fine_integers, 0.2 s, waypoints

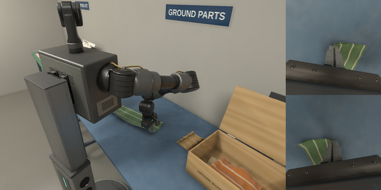R 347 -202 39, 22 0 -97, -97 0 -22, 2. L 347 208 39, 22 0 -98, 98 0 22, 2. Base. Camera -370 -711 803, 68 54 -49, 62 -79 -1
34732,-20193,3914,-20997,21050,-2355,233,34680,20775,3937,21009,21078,2339,230,0,0,0

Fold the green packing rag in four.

33244,-20187,2814,-21083,21131,-2172,0,33155,20707,2836,21069,21132,2249,0,-39,0,2
